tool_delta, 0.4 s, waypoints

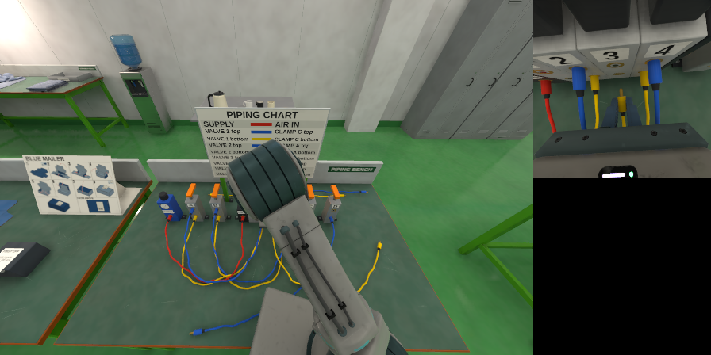R 27 705 431, 0 93 36, 100 1 -1, 13. Base. Camera 764, 0 69 73, 100 0 0

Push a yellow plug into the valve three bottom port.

R511499503500500500487 B500500500
